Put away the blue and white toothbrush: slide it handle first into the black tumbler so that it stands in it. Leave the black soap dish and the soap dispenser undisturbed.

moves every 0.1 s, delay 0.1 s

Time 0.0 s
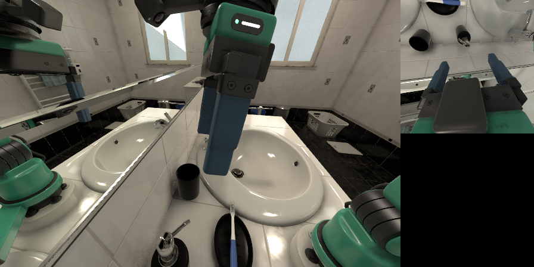C531 R497522280484597482506483402076

hold
R502505502499497500500
R505514505498492501500
R508522507496487502500
R510527509495484502496
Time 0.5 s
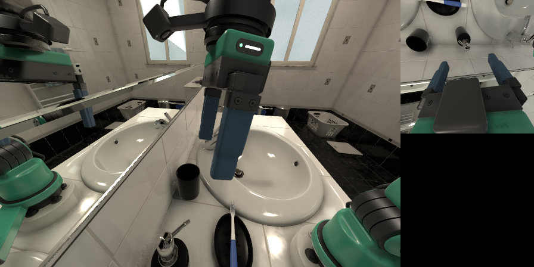C531 R498526281484596479514481403076

R510530511495482503500
R511531512495481503488
R511531511495481503500
R511531511496482504483
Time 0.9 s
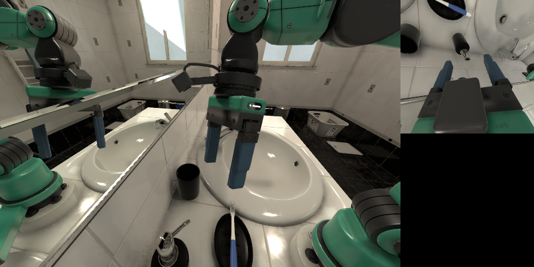C531 R503539286487594468540475412060

R511531512496482504500
R510531512495481504487
R510532511495481504500
R510532510496482505496
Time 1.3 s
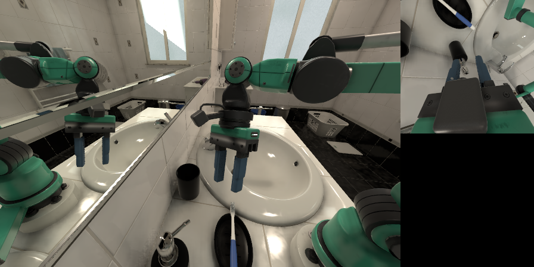C531 R507552291491590458564472428030

R510533510496482506500
R509533510496482506500
R509534509496482506500
R509534508496483507500
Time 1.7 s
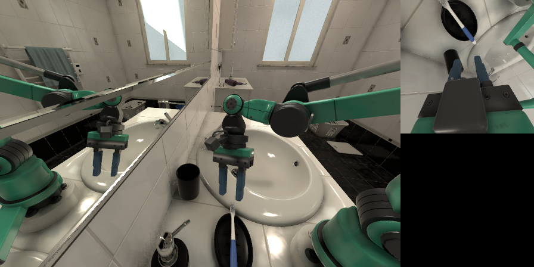C531 R512567295496587451582475449026

R508534506495483507500
R507534503495483507500
R505530500497485507500
R503524498498488506500
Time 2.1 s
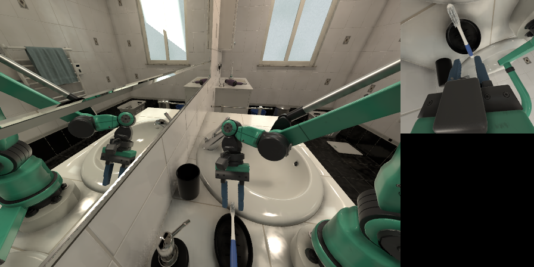C531 R515581297500583444595482473026

R501515498498493503500
R501506499499497501500
hold
R500500500
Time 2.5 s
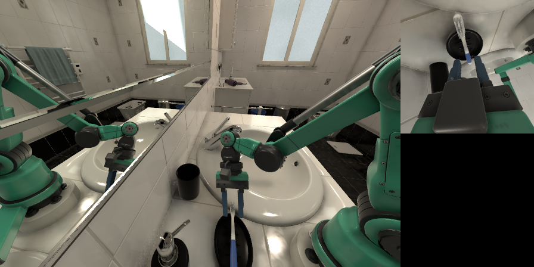C531 R516586296502582442597486482026

hold
R500506498
R501515495
R501521493501501500500
R501521492
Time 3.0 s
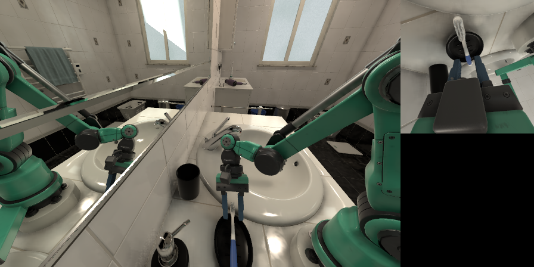C531 R516589295502582442597486482026

R500517493
R500513495
R500508497
hold
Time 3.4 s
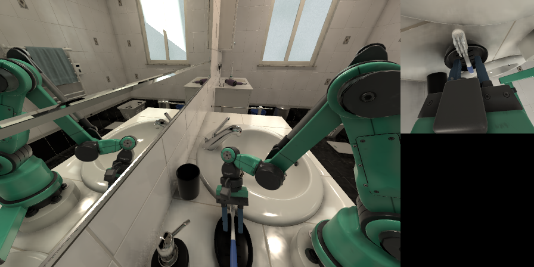C531 R516597292501582443597486481026

hold
R500500501500500500474
hold
R500500500
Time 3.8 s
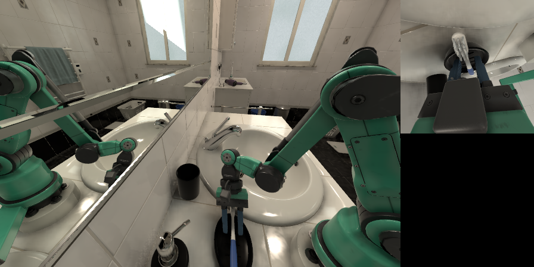C531 R516598292501582443597486481026

hold
hold
R500493500
R499482501500500501500
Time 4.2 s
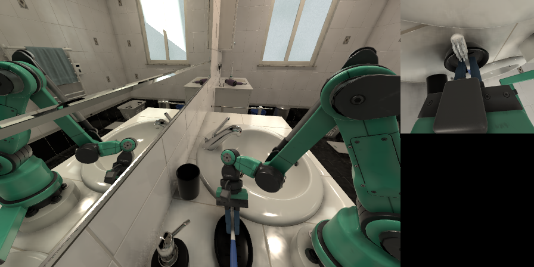C531 R516598292501582443597486481009

R498473502501499505500
R496467504503498511500
R494467506505497515500
R493470507507497517500
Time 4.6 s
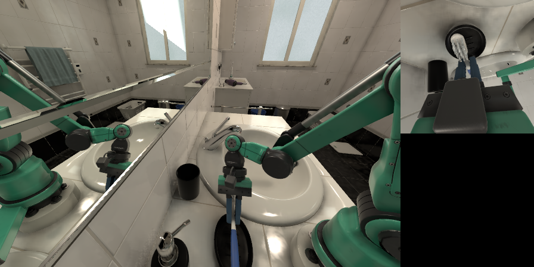C531 R515586293493584446598496483008

R493474507509497518500
R492476508510498517500
R492478509511498515500
R492478510512497515500
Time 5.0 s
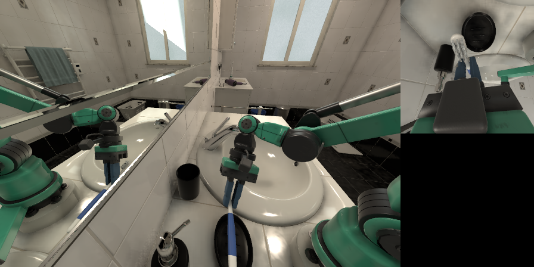C531 R511575297474586457597523488008

R492479510513497514500
R491480510514498513500
R491480511515498512500
R491481512515498511500
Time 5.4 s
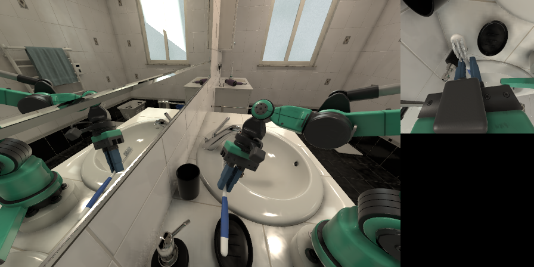C531 R508566301458587473590543498008

R491482513516498510500
R491482514517498508500
R490482514517499507500
R490483514517499507500
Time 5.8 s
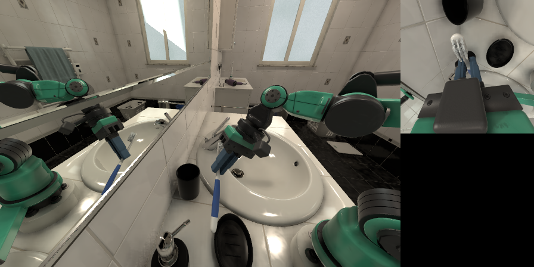C531 R504557307447585493584553513009

R490485515518499505500
R490485517519499504500
R490486516519499503500
R489486517520500502500
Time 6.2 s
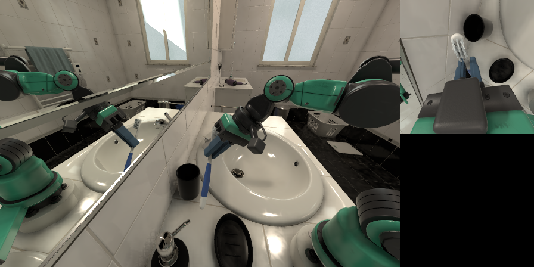C531 R500551314441580514580553529009

R489488518519500500500
R489490518519500499500
R489492519519500498500
R489494519519501497500
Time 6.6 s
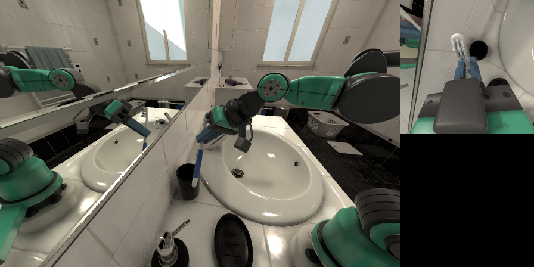C531 R495546321442573536580542543009

R488496520518501495500
R488499520517501494500
R490501518516501494500
R492503514513501494500
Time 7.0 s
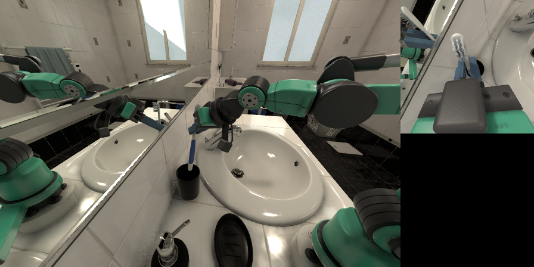C531 R490545330448565555583523551009

R495503509509501495500
hold
hold
R500502500
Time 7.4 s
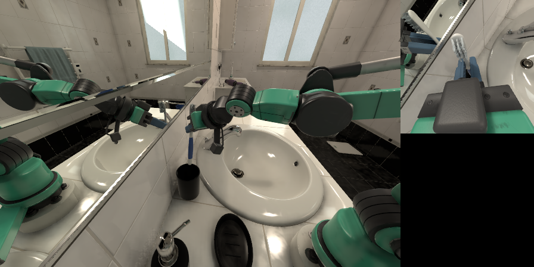C531 R488546333452561563584513552009

R500511500
R500521499
R500529499
R499534499
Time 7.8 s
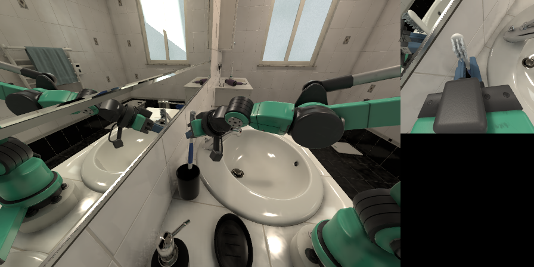C531 R488552333452561563584513552009

R499534499
R500533499
R501528500
R500523500500500500500
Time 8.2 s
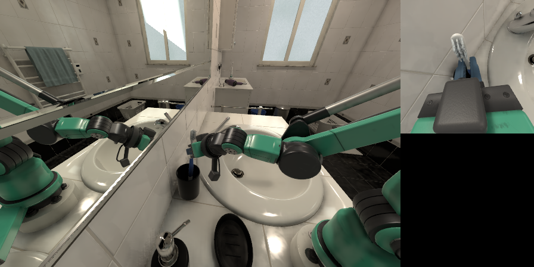C531 R488566333452561563584513552009

R500517500
R500512500
R500506500
hold
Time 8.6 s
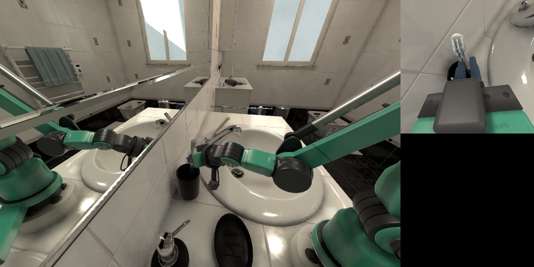C531 R488573333451561563584513552009

hold
R500500500500500500517
hold
hold
hold
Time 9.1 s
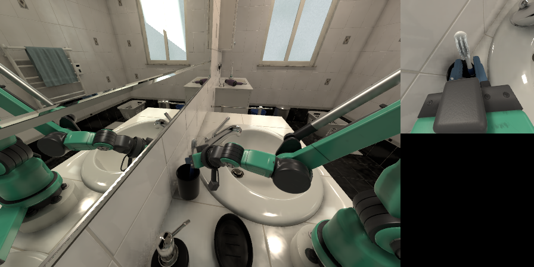C531 R488573333452561563584513552026

R501499499
R504494495
R508489489500500500540
R513482483498500499540
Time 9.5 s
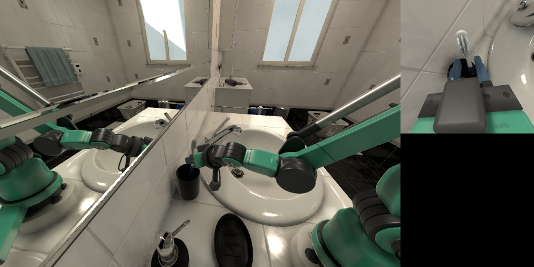C531 R489571331452561563584513552036

R517478479496500497529
R518476477492500494500
R518474477489500492500
R518472478489500491500
